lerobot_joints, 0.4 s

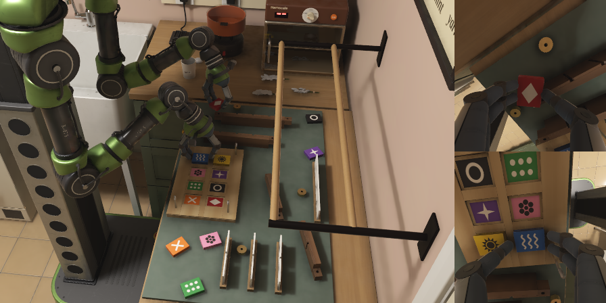R joints -42 -7 126 -26 -87 -143, 380 -13 50, 0 0 -100, -100 1 0, 54, tips 0 -36 145, 12 35 146, -12 35 146. L joints 10 -11 134 28 -92 141, 408 229 74, 0 0 -100, 80 -60 0, 35, tips 0 26 144, 12 -26 146, -12 -26 146. Torso joints 660. Base. Camera 575 -1070 1091, -7 72 -69, 99 11 1
{"right_j1.pos": -42.3, "right_j2.pos": -7.5, "right_j3.pos": 125.8, "right_j4.pos": -25.9, "right_j5.pos": -86.8, "right_j6.pos": -143.2, "right_grip.pos": 43, "right_thumb_x.pos": 0.0, "right_thumb_y.pos": -36.0, "right_thumb_z.pos": 145.3, "right_index_x.pos": 11.5, "right_index_y.pos": 34.9, "right_index_z.pos": 146.4, "right_middle_x.pos": -11.5, "right_middle_y.pos": 35.1, "right_middle_z.pos": 146.5, "left_j1.pos": 10.4, "left_j2.pos": -11.1, "left_j3.pos": 133.5, "left_j4.pos": 28.1, "left_j5.pos": -92.3, "left_j6.pos": 141.4, "left_grip.pos": 28, "left_thumb_x.pos": 0.0, "left_thumb_y.pos": 25.5, "left_thumb_z.pos": 144.4, "left_index_x.pos": 11.5, "left_index_y.pos": -26.3, "left_index_z.pos": 146.3, "left_middle_x.pos": -11.5, "left_middle_y.pos": -26.4, "left_middle_z.pos": 146.3, "t1.pos": 659.6, "forward.pos": 0.0, "left.pos": 0.0, "turn_left.pos": 0.0}

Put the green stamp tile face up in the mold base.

{"right_j1.pos": -34.6, "right_j2.pos": -8.7, "right_j3.pos": 132.7, "right_j4.pos": -25.8, "right_j5.pos": -92.0, "right_j6.pos": -145.7, "right_grip.pos": 51, "right_thumb_x.pos": 0.0, "right_thumb_y.pos": -41.9, "right_thumb_z.pos": 145.3, "right_index_x.pos": 11.5, "right_index_y.pos": 39.9, "right_index_z.pos": 146.4, "right_middle_x.pos": -11.5, "right_middle_y.pos": 40.0, "right_middle_z.pos": 146.5, "left_j1.pos": -7.5, "left_j2.pos": -6.6, "left_j3.pos": 133.1, "left_j4.pos": 26.3, "left_j5.pos": -94.4, "left_j6.pos": 146.2, "left_grip.pos": 16, "left_thumb_x.pos": 0.0, "left_thumb_y.pos": 12.6, "left_thumb_z.pos": 140.6, "left_index_x.pos": 11.5, "left_index_y.pos": -14.4, "left_index_z.pos": 143.3, "left_middle_x.pos": -11.5, "left_middle_y.pos": -14.4, "left_middle_z.pos": 143.3, "t1.pos": 659.7, "forward.pos": 0.1, "left.pos": -0.2, "turn_left.pos": 0.0}
